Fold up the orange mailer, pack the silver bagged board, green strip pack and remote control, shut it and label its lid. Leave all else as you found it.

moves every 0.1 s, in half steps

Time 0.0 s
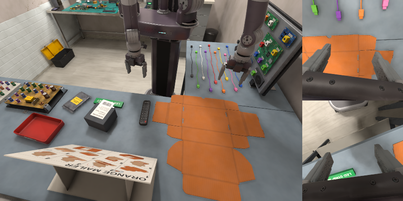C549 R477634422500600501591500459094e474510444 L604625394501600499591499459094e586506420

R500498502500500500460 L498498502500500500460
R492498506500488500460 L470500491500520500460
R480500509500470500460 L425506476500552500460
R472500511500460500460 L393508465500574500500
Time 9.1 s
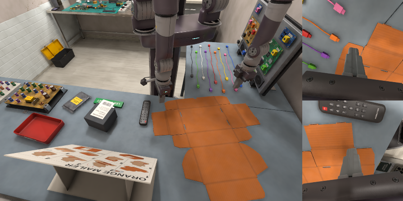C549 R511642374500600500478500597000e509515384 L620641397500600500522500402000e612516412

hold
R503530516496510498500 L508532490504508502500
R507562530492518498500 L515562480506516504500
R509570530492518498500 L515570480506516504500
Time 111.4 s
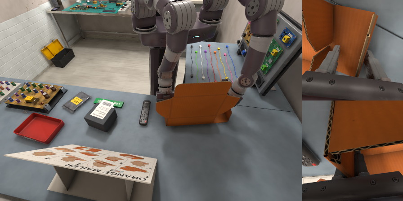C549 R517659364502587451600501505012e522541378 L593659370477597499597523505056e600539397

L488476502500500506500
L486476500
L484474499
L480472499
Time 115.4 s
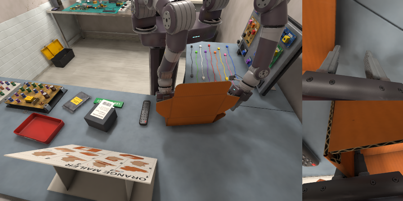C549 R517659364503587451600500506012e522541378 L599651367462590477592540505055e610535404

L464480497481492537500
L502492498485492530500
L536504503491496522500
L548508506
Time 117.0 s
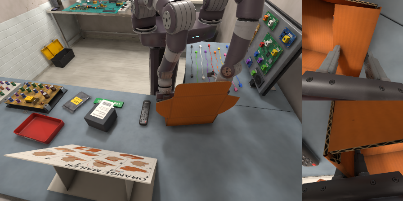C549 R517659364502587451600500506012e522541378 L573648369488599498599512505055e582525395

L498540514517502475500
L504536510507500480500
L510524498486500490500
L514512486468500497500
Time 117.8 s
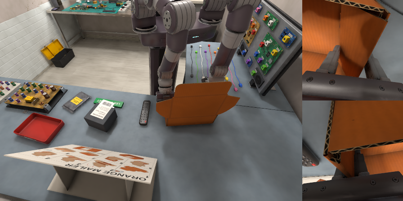C549 R517660364502587451600501505012e522541378 L575655366498595470600504504055e578531393

hold
hold
L510504494476498495474
L520508491456498491500
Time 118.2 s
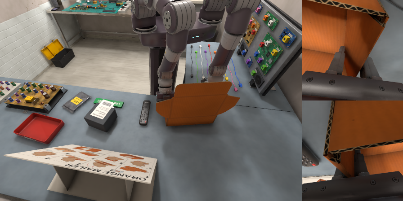C549 R517660364502587451600501506012e522541378 L577656365500591459600502505030e577533393

L520516497468498491500
L514522500
L508520502498500498500
hold
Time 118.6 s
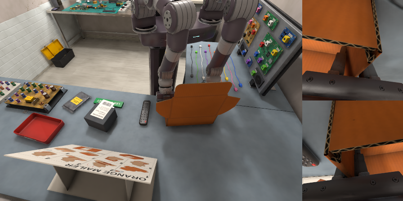C549 R517660364502587451600501505012e523541379 L578658365502587450600501505030e577539392

hold
hold
L506506502500500498470
hold
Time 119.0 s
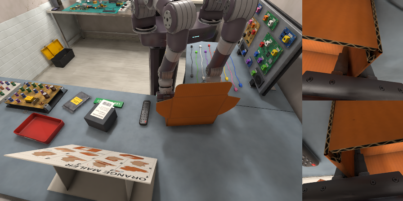C549 R517660364502587452600501505012e523541379 L579658365503587451600500506014e577539392

L506504500
L506504500
hold
hold
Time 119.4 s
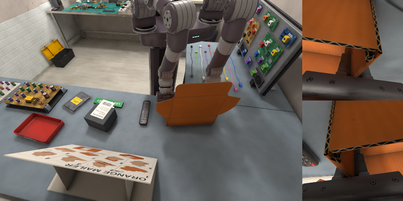C549 R517660364502587452600501505012e523541379 L579659365503587451600500505012e577539392

hold
hold
hold
hold
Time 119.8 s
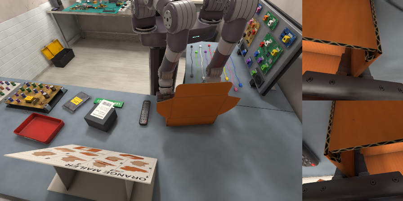C549 R517660364502587452600501505012e523541379 L579659365503587451600500505012e577539392

hold
R496504502498500500509 L502508500498500500509
R498510502496500498500 L500512500
R496516502496500500500 L500518500498500498500
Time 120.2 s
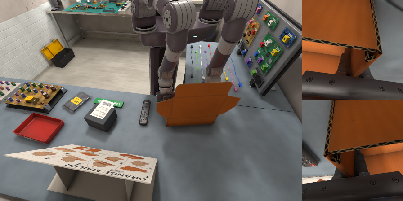C549 R517660364502587451600500505013e523541378 L579659365503587451600500505013e577539392

R496520502496500504500 L500522500498500496500
R496522502496500506509 L502526500498500492509
R494524502496500510500 L502530500498500488500
R494522502496498512500 L504528500496500486509
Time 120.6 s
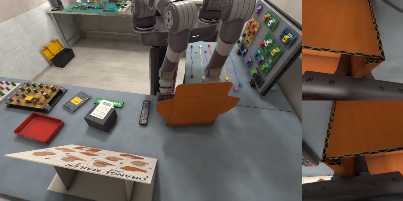C549 R517660364499587451600504505015e524542379 L579660365506587452600496505016e576540392

R494522502496498514509 L504526500496500486500
R494522502496500512500 L504524500496500488509
R494520502494502508509 L502524500496498492500
R500502496500500500500 L500502496500500502509
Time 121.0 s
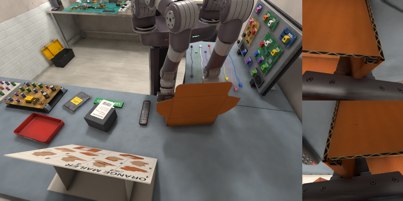C549 R517661364497588452600507507017e525542379 L579660365508588453600493504017e575541392

hold
hold
hold
hold
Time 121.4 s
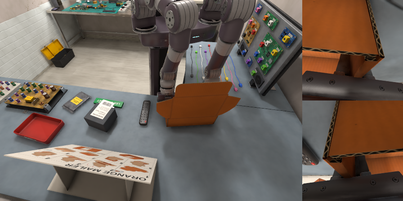C549 R517661364497588453600507507016e525541379 L579660365508588453600494504016e575540392

R500500502492500494500 L498500502494498506500
R502498504490502486500 L496500502490498512500
R500500504490502490500 L496502502492498510500
R500502504494500496497 L498504504496500504497
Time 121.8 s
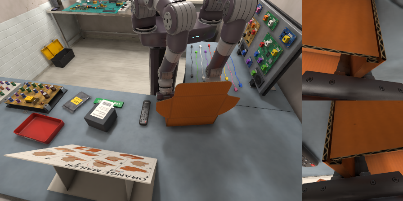C549 R517660364502587450600500505015e523542379 L579659364503586450600500506016e577540392

R500504504496498500496 L500504504498500500496
R500504502
R500504502496498500496 L500506502498500500500
R500504502496500500509
hold
L500506502498500500496
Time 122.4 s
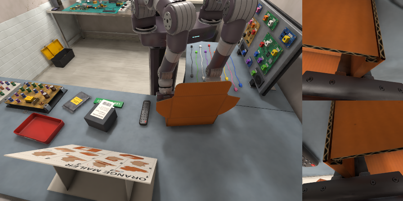C549 R517660364502586450600500505014e523542379 L579659365503587450600500506014e577540392

L500506502498500500509
R500504504498498500540 L500504504498500500540
R498500506498498500540 L500500510498500500540
R498490510496500500511 L499490516498500498511
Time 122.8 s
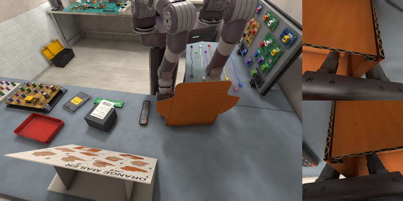C549 R517660364503587450600500505055e523542379 L579659366503587450600500506054e577540392

R498458508 L500458514
R500426504 L500424506
R500406504 L500406502
R500408504 L500408502
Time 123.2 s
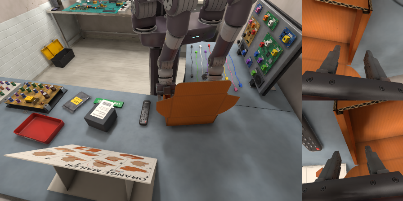C549 R517643365503586449600500506055e522528382 L579642367503586449600499506055e577526396

R500444502 L500444502
R500482500 L500482500
hold
hold
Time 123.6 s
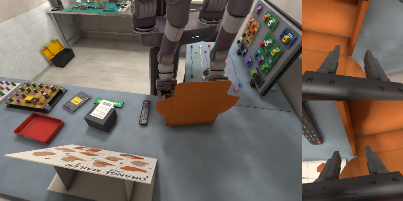C549 R517639365503586449600500505055e521521384 L579638367503586449600499506055e577519398

hold
hold
R500498504 L500498504
R500498504 L500498504
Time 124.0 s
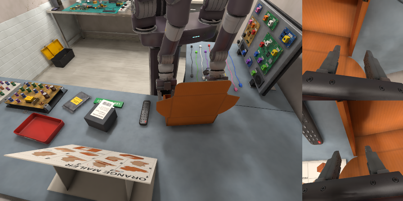C549 R517639365503586449600500505055e521521384 L579638367503586449600499506055e577519398

R500498504
L500498502
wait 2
B499499500
B498494500
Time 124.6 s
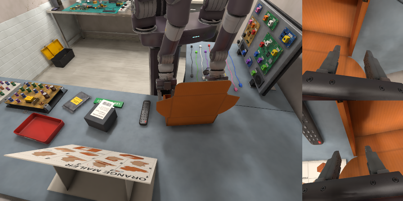C549 R517639366503586449600500505055e521521384 L579638367503586449600499506055e577519398

B495488499
B492481498
B489474498
B486468498
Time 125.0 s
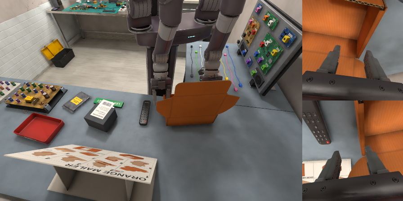C549 R509639367502586449600500505055e513521385 L570638368503586449600500505055e568519399

B484463497
B482458496
B480453496
B478448496
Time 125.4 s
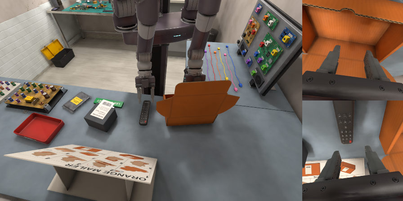C549 R488639371502586449600500504055e492521389 L550638372502586449600500504055e548519403

B476444495
B475442495
B474439495
B473437495
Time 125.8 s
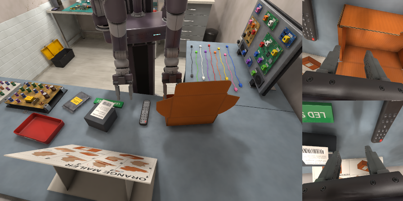C549 R459639377501586449600500502055e464521395 L521638376502586449600499503055e520519407

B472436495
B472435494
B472434494
B472434495
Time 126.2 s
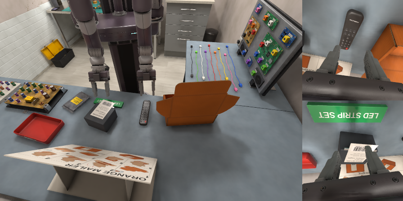C549 R426639384500586449600500501055e432521402 L488638382501586449600499501055e488519413

B472436495
B473437495
B474440495
B475443495
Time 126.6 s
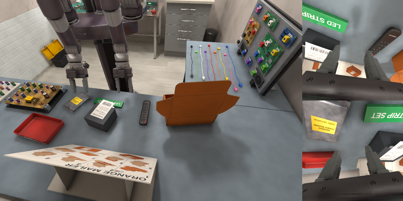C549 R395639391500586449600500499055e401521409 L457638389500586449600499499055e458519419

B477447495
B479451496
B481455497
B483461497
